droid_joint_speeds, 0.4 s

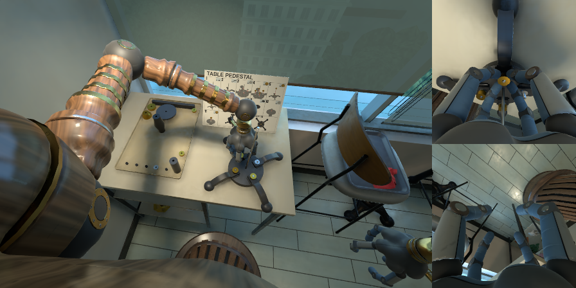R joints 107 89 -128 135 60 -65 -55, 303 -500 933, 0 0 -100, 0 100 0, 80, tips 0 -50 179, 50 0 179, 0 50 179, -50 0 179. L joints 30 85 -117 107 82 -62 -102, 560 45 926, -8 -7 -99, 100 -1 -8, 23, tips 0 21 179, 22 -1 179, -1 -22 179, -21 1 179. Torso joints 470. Base. Camera 102 19 1702, 52 17 -84, 31 -95 0

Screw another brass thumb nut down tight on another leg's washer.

[0.00, 0.00, 0.00, 0.00, 0.00, 0.00, 0.00, 0.59, 0.000, 0.000, 0.000, 0.000, 0.000, 0.000, 0.000, 0.000, 0.000, 0.000, 0.000, 0.000, 0.00, 0.01, 0.00, 0.03, -0.03, 0.00, 0.01, 0.97, 0.000, -0.014, -0.008, -0.022, 0.002, -0.014, 0.004, 0.022, -0.014, 0.019, -0.002, -0.015, 0.000, 0.000, 0.000, 0.000]
